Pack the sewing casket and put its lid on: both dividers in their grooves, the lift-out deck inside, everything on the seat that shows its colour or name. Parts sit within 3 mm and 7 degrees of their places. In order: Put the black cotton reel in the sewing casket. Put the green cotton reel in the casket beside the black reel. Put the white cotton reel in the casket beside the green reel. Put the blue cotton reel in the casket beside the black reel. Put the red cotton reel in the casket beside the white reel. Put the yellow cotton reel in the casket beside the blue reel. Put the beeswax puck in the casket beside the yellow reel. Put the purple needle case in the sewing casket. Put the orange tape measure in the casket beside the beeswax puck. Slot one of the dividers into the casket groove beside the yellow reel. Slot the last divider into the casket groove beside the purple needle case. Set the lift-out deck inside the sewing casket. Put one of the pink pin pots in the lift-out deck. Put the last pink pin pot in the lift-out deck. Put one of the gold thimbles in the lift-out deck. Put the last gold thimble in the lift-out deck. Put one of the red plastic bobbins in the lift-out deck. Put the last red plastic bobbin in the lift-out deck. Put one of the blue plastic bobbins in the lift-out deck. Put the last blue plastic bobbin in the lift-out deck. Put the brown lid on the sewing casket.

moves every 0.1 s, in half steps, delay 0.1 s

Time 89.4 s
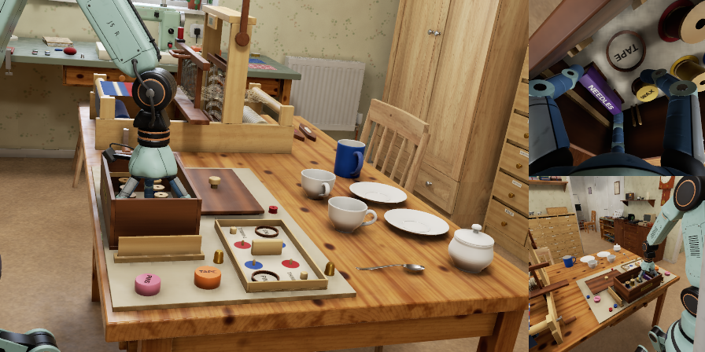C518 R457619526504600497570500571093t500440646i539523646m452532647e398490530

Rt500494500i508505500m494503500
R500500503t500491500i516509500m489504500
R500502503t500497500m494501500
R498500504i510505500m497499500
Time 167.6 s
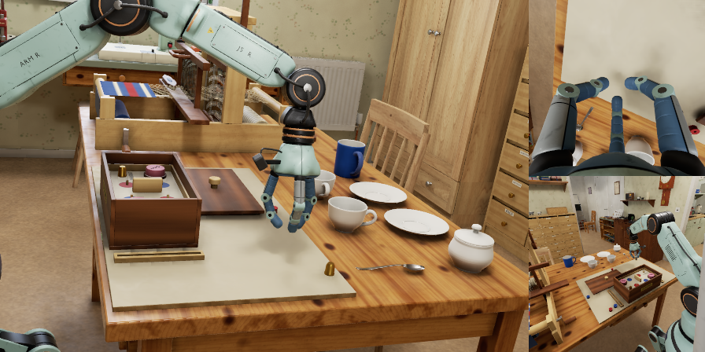C518 R529611513503598480483520596027t500478647i519511647m482511646e443525527

R576528459493494495500
R561524469495496497500
R543520479
R528516487
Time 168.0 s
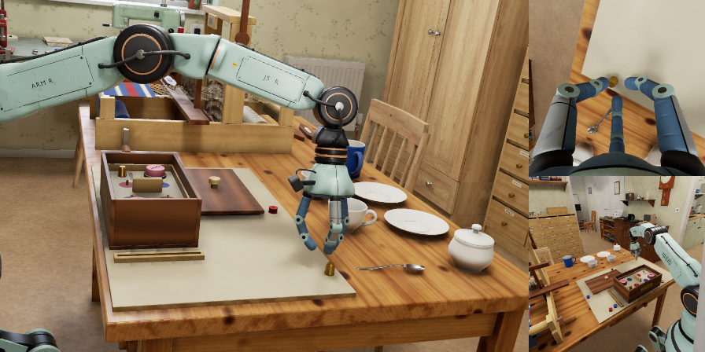C518 R542616506504597476480524595027t500478647i519511647m482511646e453543523

R515510493
R507506496
hold
hold
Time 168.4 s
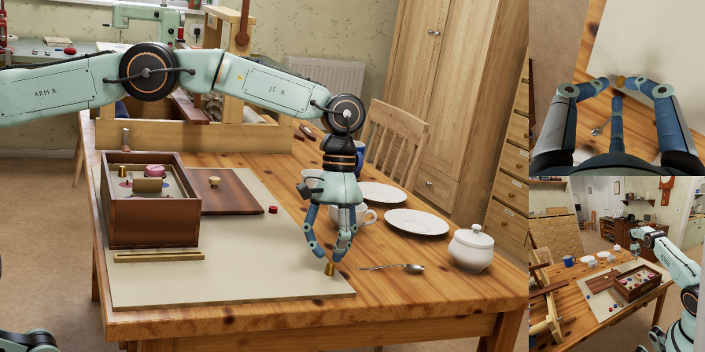C518 R544617505505597476480524595027t500478647i519511647m482511646e455547522

hold
R501506502
R501514502
R503522500
R500522500
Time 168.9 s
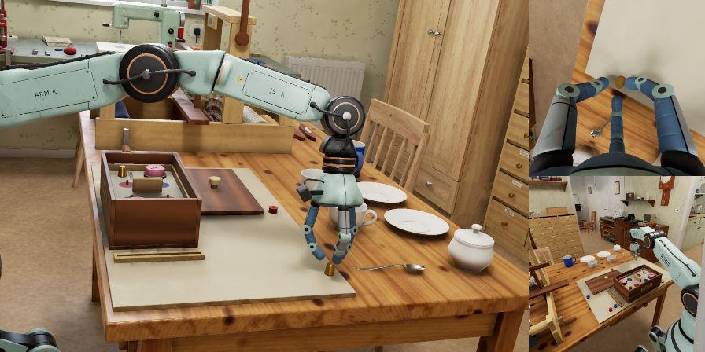C518 R544619505505597476480524595027t500478647i519511647m482511646e455548522

R500520500
R500514500t500506500i495497500m503498501
R500510500
Rt500506500i495497500m504497500
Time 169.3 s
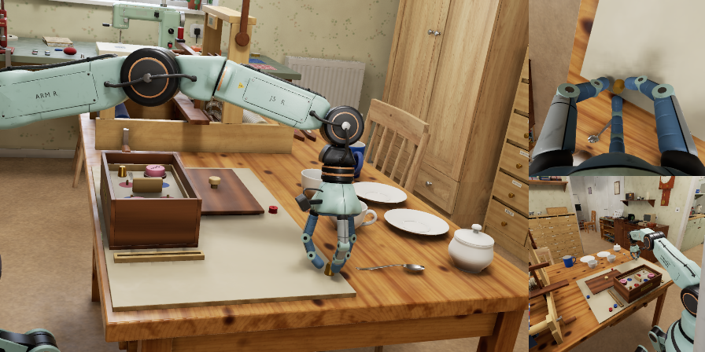C518 R544623505505597476480524595023t500481647i517510647m483510647e455549522

R500502500t500501499i498499499m502499499
Rt500507497i491494495m510494495
Rt500514493i482489489m518490489
Rt500520489i476486483m525486483
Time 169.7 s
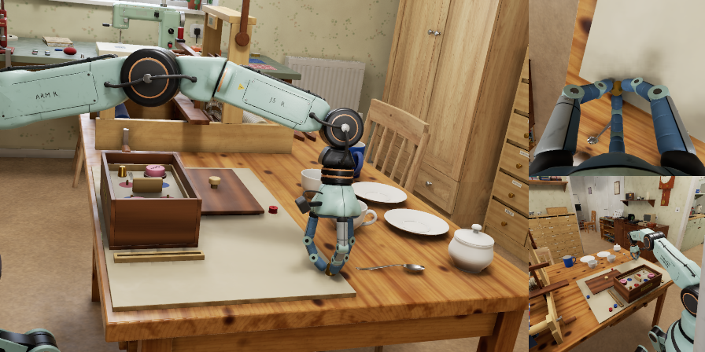C518 R544623505505597476480524595013t500486646i513507646m487508646e455549522

Rt500520489i475487483m524486483
Rt500518490i476487484m523487485
Ri477488484m522487485
Rt500516491i478488485m522488486
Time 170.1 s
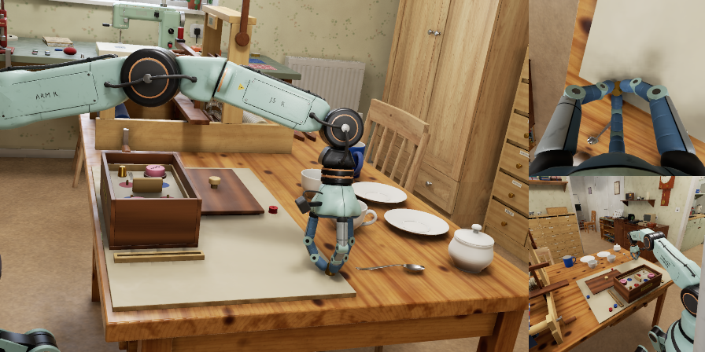C518 R544623505505597476480524595011t500487645i512507645m487507645e455549522

R498496501i479489486m521488486
R491482502500498500500t500515492m521488487
R480464507500496500500
R454452513500490500500i479489487m520489487
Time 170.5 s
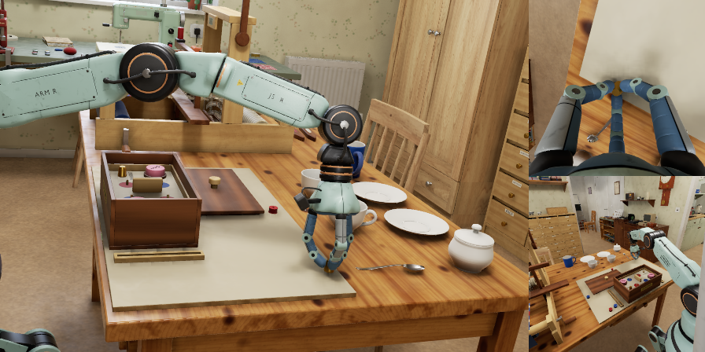C518 R542619506505597476479524595011t500487645i512507646m487507646e453543523

R427452520501482502500
R412454523504476505500
R410462524504474505500
R409468525504470505500t500514493i480490488m520490488
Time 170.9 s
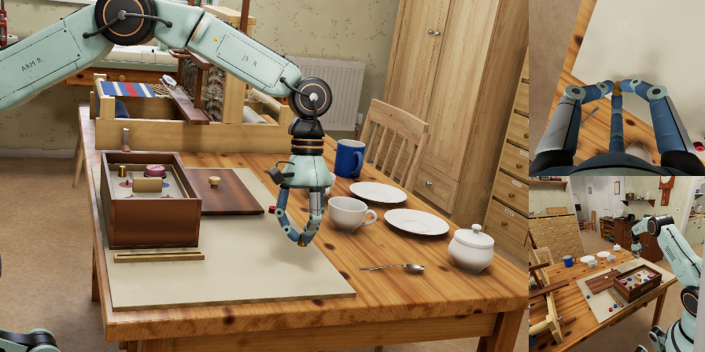C518 R525610510508597479463522590011t500487645i512507646m487507646e439519526

R407468524504468505500m519490488
R407468524504468505500
R407468524504468505500i481490489m519490489
R407468524504468505500t500513493i482491489m518490489
